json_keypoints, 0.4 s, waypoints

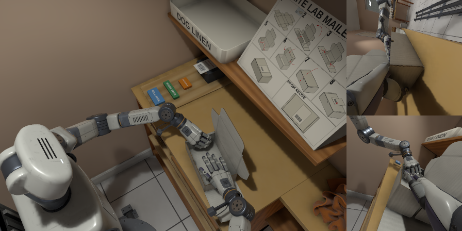R 509 -100 808, 0 48 -88, 37 81 45, 30, tips 58 103 74, 27 143 97, 4 153 102, -17 142 101, -40 123 85. L 604 51 822, 60 -28 -75, 27 95 -14, 6, tips 12 -36 123, 21 -57 124, 5 -58 124, -12 -61 122, -28 -63 109. Base. Camera 189 -404 1894, 30 50 -81, 79 -60 -8
{"right": {"points": [509.5, -157.9, 913.3, 500.2, -120.2, 797.0, 518.6, -79.4, 819.5], "thumb": [58.1, 103.1, 74.1], "index": [26.7, 143.1, 97.2], "middle": [4.2, 153.4, 102.2], "ring": [-17.4, 142.0, 101.3], "little": [-39.8, 122.6, 85.2]}, "left": {"points": [532.1, 84.0, 912.6, 607.4, 63.2, 820.6, 600.5, 38.4, 824.2], "thumb": [12.4, -36.3, 123.2], "index": [21.0, -56.5, 123.8], "middle": [4.5, -58.2, 124.2], "ring": [-12.5, -60.7, 121.5], "little": [-27.5, -62.7, 109.2]}, "base": [0.0, 0.0, 0.000]}

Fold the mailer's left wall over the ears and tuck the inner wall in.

{"right": {"points": [514.0, -151.6, 902.9, 505.8, -113.7, 786.7, 523.8, -73.3, 809.2], "thumb": [56.0, 104.0, 74.2], "index": [26.5, 142.9, 98.0], "middle": [4.3, 152.9, 102.7], "ring": [-17.4, 145.0, 97.3], "little": [-40.3, 122.1, 85.6]}, "left": {"points": [531.9, 84.4, 907.6, 608.9, 64.3, 816.7, 600.9, 37.2, 820.4], "thumb": [12.3, -34.1, 123.2], "index": [21.0, -58.5, 123.9], "middle": [4.5, -60.3, 124.3], "ring": [-12.5, -62.7, 121.5], "little": [-27.5, -64.7, 109.2]}}
